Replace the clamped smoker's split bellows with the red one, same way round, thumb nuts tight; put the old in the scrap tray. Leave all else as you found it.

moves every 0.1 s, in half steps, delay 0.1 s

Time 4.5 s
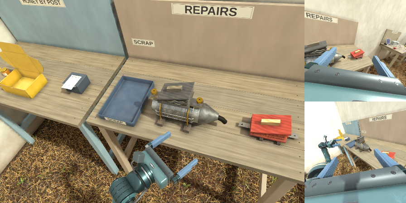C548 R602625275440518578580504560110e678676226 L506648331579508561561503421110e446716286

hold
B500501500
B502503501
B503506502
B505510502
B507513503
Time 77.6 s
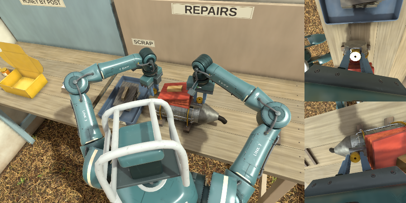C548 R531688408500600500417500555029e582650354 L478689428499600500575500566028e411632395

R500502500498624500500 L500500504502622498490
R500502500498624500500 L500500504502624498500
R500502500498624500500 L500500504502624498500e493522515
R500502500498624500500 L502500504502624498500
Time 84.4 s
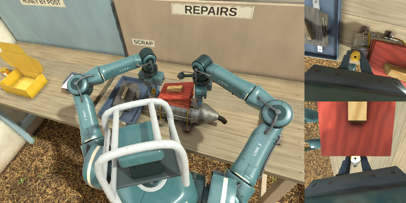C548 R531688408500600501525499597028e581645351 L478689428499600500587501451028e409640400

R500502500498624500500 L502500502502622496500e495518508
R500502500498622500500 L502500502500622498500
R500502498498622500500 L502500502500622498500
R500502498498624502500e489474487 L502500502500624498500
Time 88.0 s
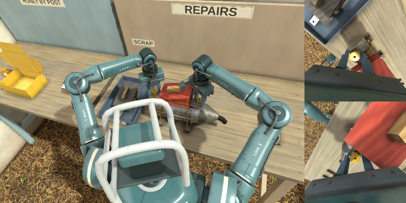C548 R532688408500600500438500579036e582648353 L478689428500600500592500539036e411633396

R500500500500378500500 L500500500500378502500
R500500500502378500500 L500500500498378500500
R500500500502384500485 L500500500498384500485
R500500500500426500500 L500500500500426500500
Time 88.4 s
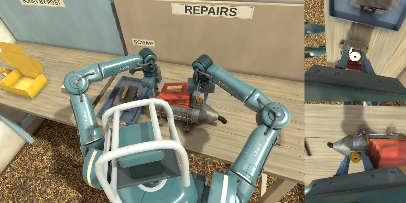C548 R531688408499600500400500491031e582654355 L478689428500600500517500599035e413627391

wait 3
R502500500500500500492 L500500500500500500492
hold
hold
R502500500500550500500e500486494 L500500500500550500500e489522519
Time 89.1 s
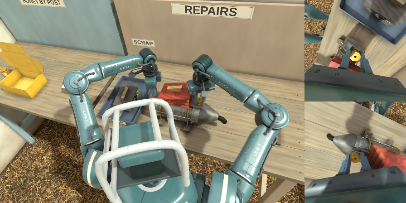C548 R531688408500600500402500480028e582654356 L478689428500600500506500600028e414626390

R502500500500600500500 L500500500500600500500
R502500500498624500500 L500500500500622500500
R502500500498624500500 L500500502502622500500
R502500500498624500500e497476490 L500500502502622498500
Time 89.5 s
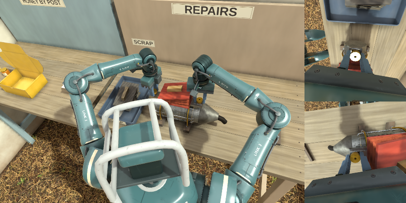C548 R531688408500600500407500536028e582651354 L478689428500600500559500580028e411631394

R502500500498626500500 L500500502502624498500
R502500500498626500500 L500500502502624498500
R502500500498624500500 L502500502502622498500e497518510
R502500500498624498500 L502500504502622498500
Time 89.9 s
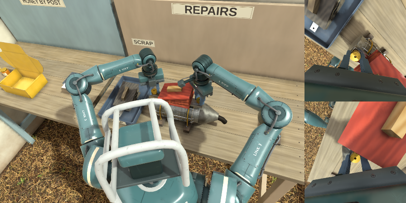C548 R531688408499600500480500598028e581646352 L478689428499600500600501493028e409638399

R502500500498624500500e491472489 L502500504502622498500e497516510
R500502500498624500500 L502500502502622498500
R500502500498622500500 L502500502502622498500
R500502500498624500500 L502500502502624498500
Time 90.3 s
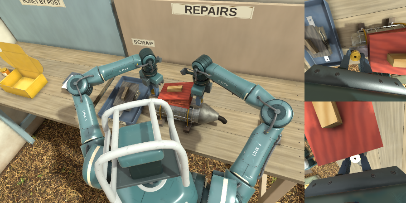C548 R531688408500600501564500577028e580641350 L478689428499600500558500418028e408643401

R500502500498624500500e487472487 L502500502502624498500e501518510
R500502500498624500500 L502498502502624498500
R500502500498622502500 L502498502502622498500
R500502498498622502500 L502498502502622498500e501516508
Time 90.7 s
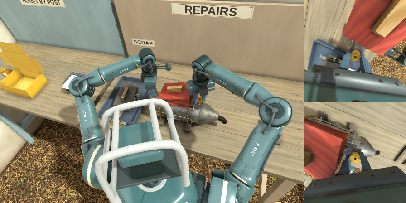C548 R532688408500600500600500497028e577635347 L478689428500600500471500404028e408647404

R500502498498622502500 L502498500502622498500
R500502498498624500500e479470488 L502500500502624498500
R500502498498622500500 L502500500502622498500
R500502500498622500500 L502500500502624498500e500514506
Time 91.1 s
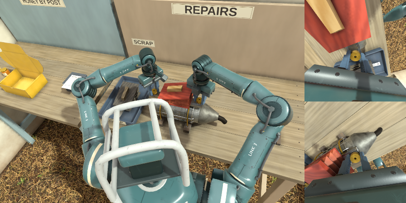C548 R532688408500600500569500427028e574631345 L478689428499600500412499452028e409650405

R500502498498622500500 L502498500502624498500
R500502498498622500500 L500500500500622498500
R500502498496614500510e467470488 L500500500500614498510
R500502498496572500508 L500498500500572498508
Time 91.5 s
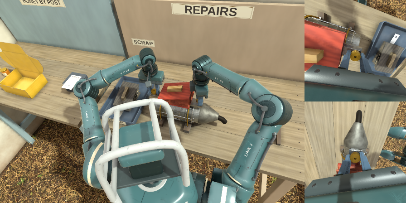C548 R532688408500600501486501401028e569625342 L478689428499600500408499539028e409653407

R498500502500520500500 L498500500500518500500
R500500500500454500500 L500500500500454500500
R500500500500404500500 L500502500500406500500e495484492
R502500500502382500500 L500500500498382500500
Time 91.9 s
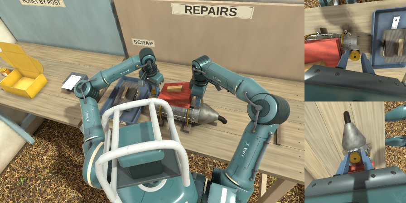C548 R531689408500600500468500405036e567623342 L478689428500600500416500555036e409654407

R500498500502378500500 L502500498498378500500
R500498500502376500500 L502500500498376500500
R500500502502378500500e521528512 L500500500498376500500e497480490
R500500500500378500500 L500500500500376500500
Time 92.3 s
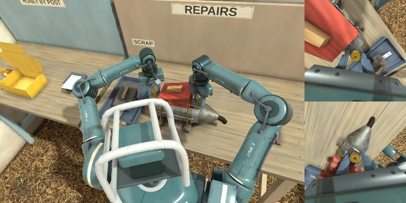C548 R532688408500600500562500421036e575632346 L478689428500600500408500461036e408650405

R500500500500376500500 L500500498500378502500
R502500500502378500500e517526511 L500500500498378500500
R502500500502376500500 L500500502498376500500
R500500500502378500500 L500498500498378500500e501476488
